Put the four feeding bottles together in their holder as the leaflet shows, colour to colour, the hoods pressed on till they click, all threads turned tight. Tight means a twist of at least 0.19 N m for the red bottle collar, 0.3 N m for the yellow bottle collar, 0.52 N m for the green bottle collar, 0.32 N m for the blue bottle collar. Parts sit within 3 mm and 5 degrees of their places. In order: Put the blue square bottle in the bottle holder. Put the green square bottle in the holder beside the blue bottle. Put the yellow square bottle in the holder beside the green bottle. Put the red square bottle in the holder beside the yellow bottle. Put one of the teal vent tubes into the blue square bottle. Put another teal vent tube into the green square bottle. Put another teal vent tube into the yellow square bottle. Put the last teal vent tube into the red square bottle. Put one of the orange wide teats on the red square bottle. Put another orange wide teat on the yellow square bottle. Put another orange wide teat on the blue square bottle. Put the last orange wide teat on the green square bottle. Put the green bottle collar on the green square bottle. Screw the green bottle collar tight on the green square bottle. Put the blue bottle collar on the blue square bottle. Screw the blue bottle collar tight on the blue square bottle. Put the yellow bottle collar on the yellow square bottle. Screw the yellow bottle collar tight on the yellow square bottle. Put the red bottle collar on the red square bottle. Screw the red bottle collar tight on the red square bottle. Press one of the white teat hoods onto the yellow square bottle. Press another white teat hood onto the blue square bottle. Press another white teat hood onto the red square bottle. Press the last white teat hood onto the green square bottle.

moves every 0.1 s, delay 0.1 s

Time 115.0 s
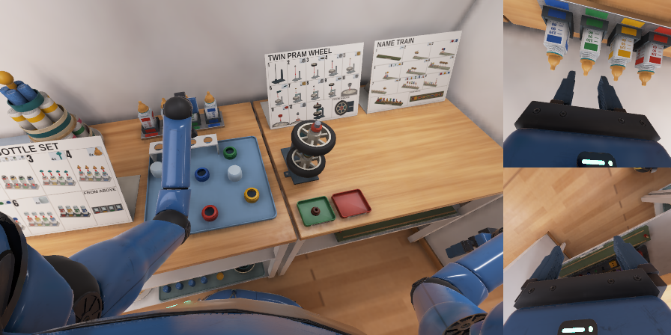C555 R671684291500600500401500512094e601636256 L441636416483557581402500479044e450636296 E507555

B500500499
B499499491
B497497475
B495494459
B494493447
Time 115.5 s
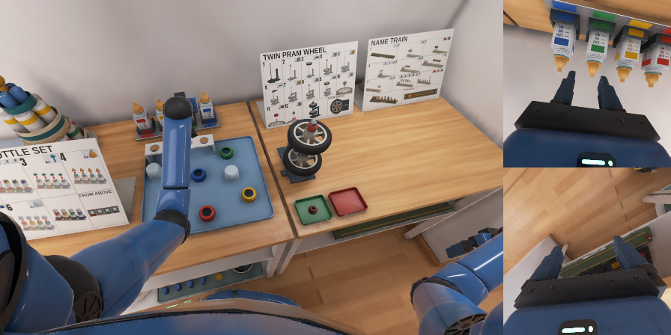C555 R672684291500600499401500512094e602636253 L441636416483557580402501479044e452636296 E507555

B493492438
B492492434
B493492437
B494493444
B495495455
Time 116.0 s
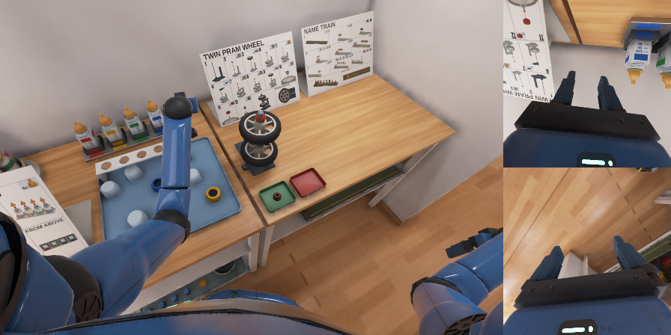C555 R671684291500600499401500512094e601636253 L441636416483557580402500479044e452636297 E507555

B496497471
B499499488
hold
hold
hold
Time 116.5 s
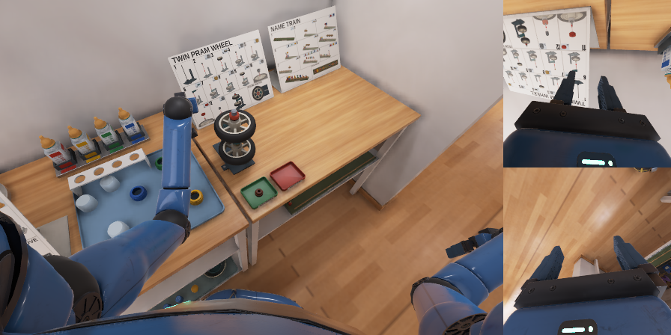C555 R671684291500600500401500512094e600636256 L441636416483557580402500479044e450636297 E507555

hold
hold
L500496491499497500500
L500494484497494499522
L499494479496493499500
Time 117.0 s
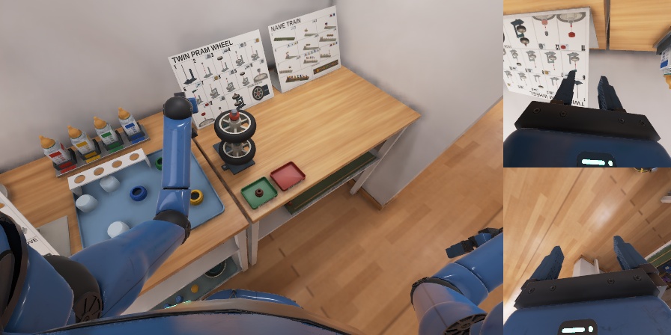C555 R671684291500600500401500512094e600636256 L441636416482557580402500478044e450637296 E507555

L496495476496491499500
L491498473495489498500
L487502471494487498500
L483506470493485497500
L480510470492484496500
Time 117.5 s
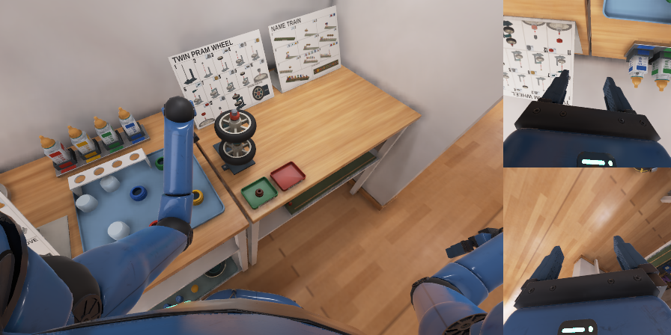C555 R671684291500600500401500512094e601636256 L437634401469565570409500459066e452639292 E507555

L477513472492483496500
L476514473493483495500
L475516474493483495500
L475517475494484495500
L477515479495487496500
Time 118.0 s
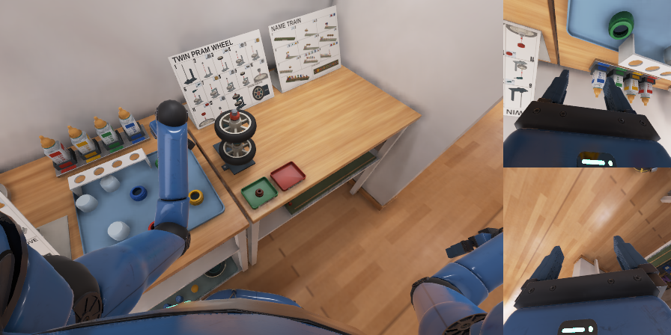C555 R671684291500600500401500512094e601636255 L426640387458575551424501435066e450640290 E507555

L482512484496490496500
L486510488497493497500
L489508490498495498500
L493504494499497499500
hold
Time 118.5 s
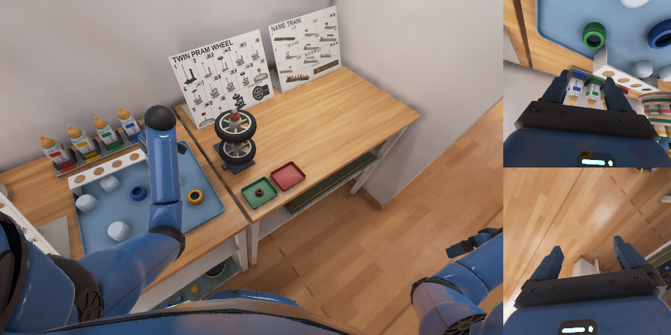C555 R671684291500600500401500512094e601636255 L415648377454582535439500421066e447641288 E507555

hold
hold
R500502500 L500502500
R500508500e500509500 L500509500e500509500
R500517500e500518500 L500517500e500518500
R500523500e500522500 L500523500e500522499
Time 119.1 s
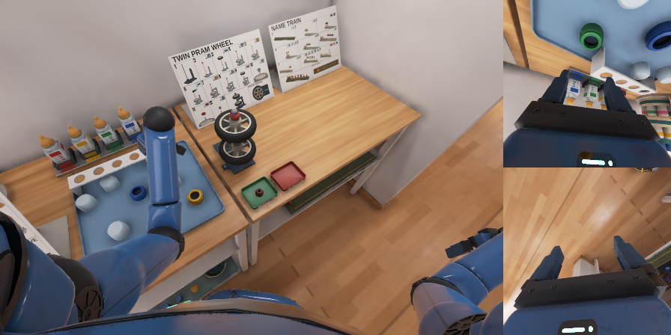C555 R671684291500600500401500512094e601636256 L415649377454582535440500420066e447641288 E507555

R500525500e499521500 L500524501e500521498
R500523500e499520500 L500523500e500521499
R499518500e500520500 L500518499e500520500
R500511500e501518500 L500512499e500517503
L500504500
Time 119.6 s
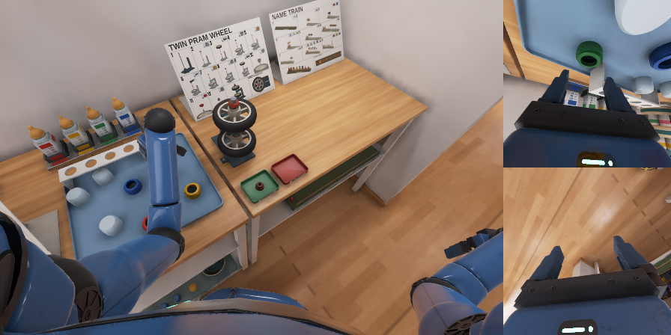C555 R671685291500600500401500512094e600636255 L415650377454582535440500420066e447641287 E507555

hold
hold
hold
hold
hold
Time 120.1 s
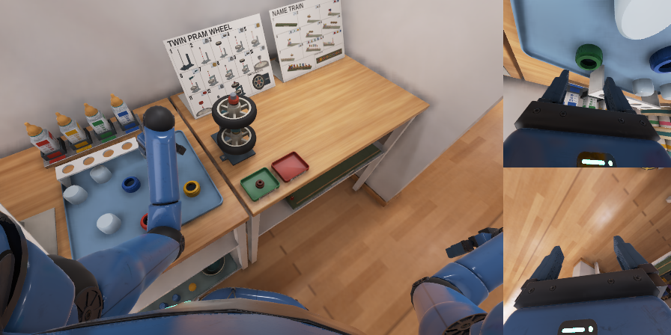C555 R671684291500600500401500512094e601636256 L415648377454582535440500420066e447641288 E507555

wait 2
L499512501
L498524502
L498525502
L499520501500500500478
L500513500
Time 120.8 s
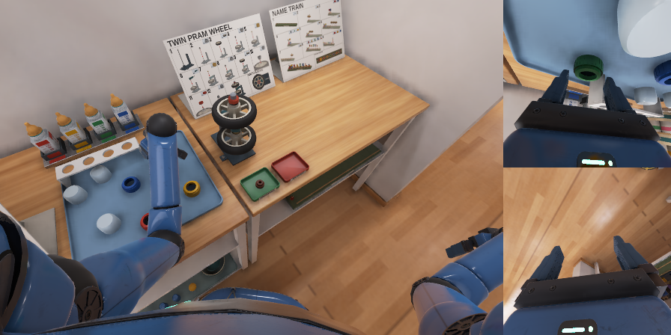C555 R671684291500600500401500512094e601636256 L414655377454582534440500420066e447642285 E507555

L500507499
hold
L500501500
hold
hold
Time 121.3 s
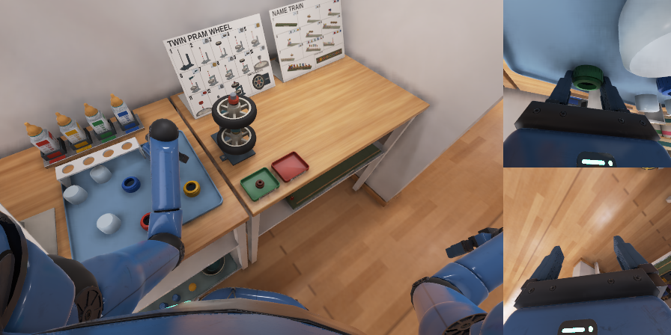C555 R671684291500600500401500512094e601636256 L414660377454582535440500420052e447643284 E507555

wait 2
L500494500
L501489499
L502486498
L504486497
L504482496
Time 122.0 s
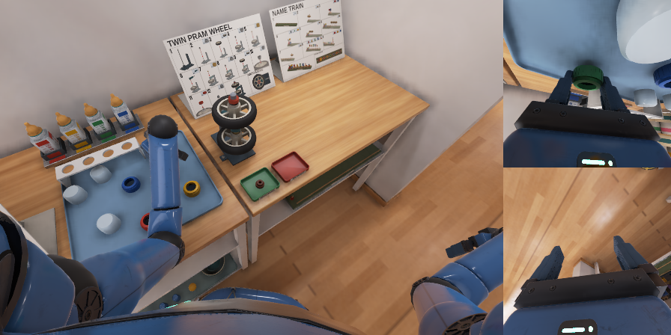C555 R671684291500600500401500512094e601636255 L415655377454582535440500420052e447643285 E507555

L503477496
L497470498
L490466502
L481463507
L472462511500501500500
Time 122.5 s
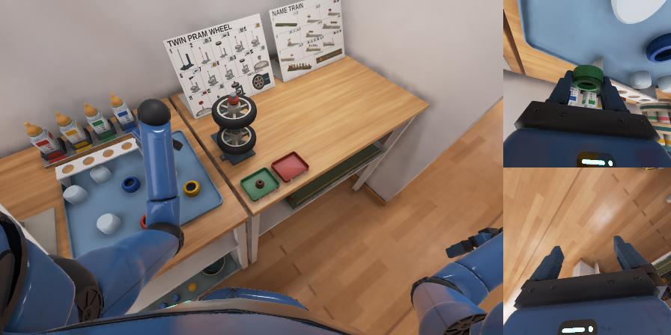C555 R671684291500600500401500512094e601636256 L413640376454582535439500420052e446640290 E507555

L465465515
L462469518500501500500
L459473520
L458477521501501500500
L456481522
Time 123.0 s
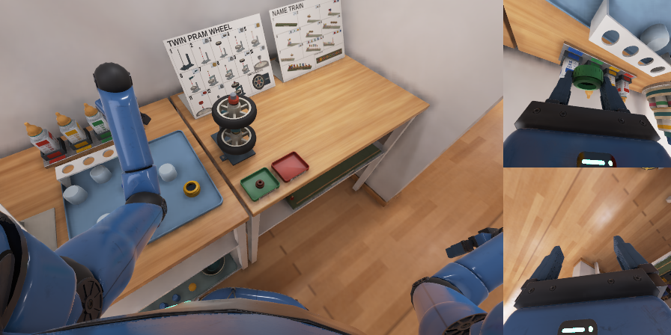C555 R671684291500600500401500512094e601636255 L393623386455582535438500421052e435628306 E507555

L455485522
L455490523
L455494524501499501500
L459500522
L464504519500499500500
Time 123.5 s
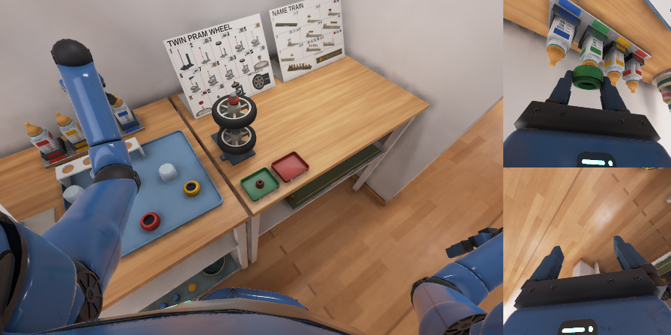C555 R671684291500600500401500512094e601636255 L370617397455582535438500421052e422613315 E507555

L474507514500499500500
L484508510
L492507506
L497505503
L499503501
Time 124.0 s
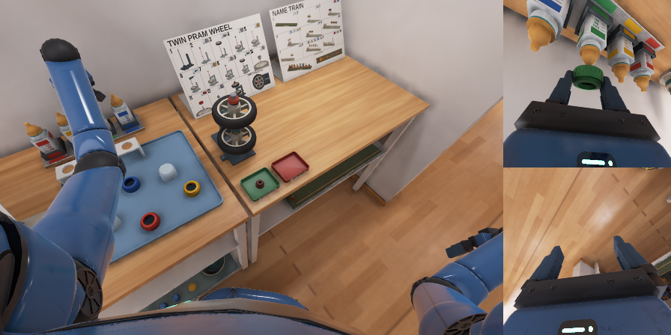C555 R671684291500600500401500512094e601636255 L357620405455582535439500420052e415605318 E507555

hold
L500500500
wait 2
L500510500501500501500
L500520500
L500523500
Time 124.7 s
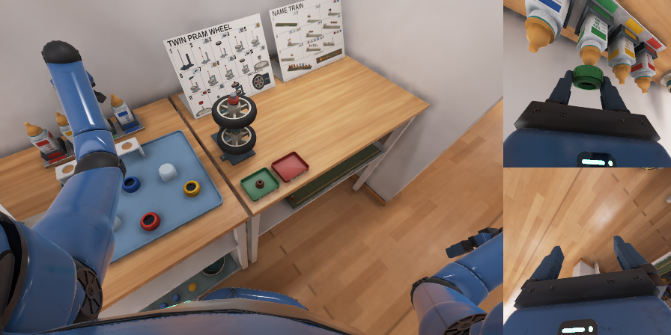C555 R671684291500600500401500512094e601636256 L357623405454582535440500420052e416606318 E507555

L500520500
L501517500
L501512500
L500508500
L500505499500500500514
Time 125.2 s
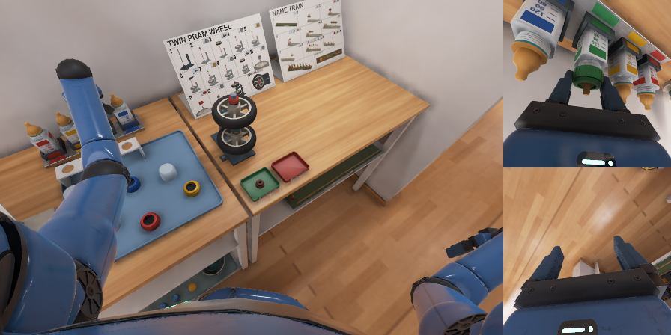C555 R671684291500600500401500512094e601636255 L357633405454581535439500420052e417610316 E507555

L500504499
hold
hold
L500501500
hold
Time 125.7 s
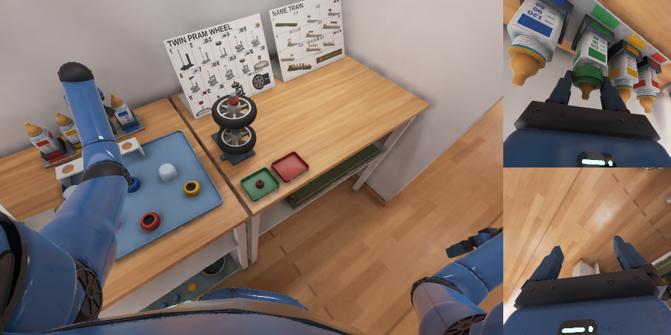C555 R671684291500600500401500512094e601636256 L357634405454581535439500420052e417610315 E507555

hold
hold
hold
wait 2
L500498499500485499500
L500498498500471499500
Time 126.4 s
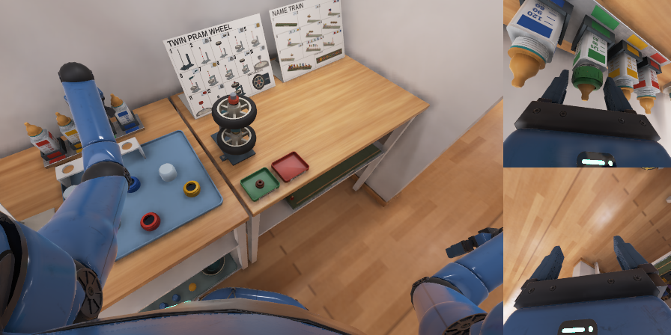C555 R671684291500600500401500512094e601636256 L357635405453582534442500418066e417610315 E507555

L500498499500468500500
L500499499500471500500
L500498498500476500477
L500499498500487500500
L500499499500496500500
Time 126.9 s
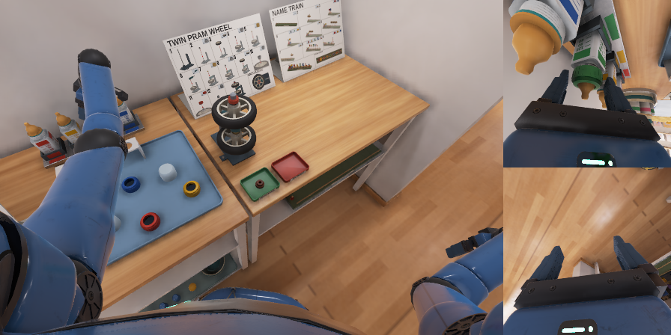C555 R671684291500600500401500512094e601636255 L357634404443582507488500401066e419594326 E507555

hold
hold
hold
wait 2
L499500501500512500500
L500500501500525500500
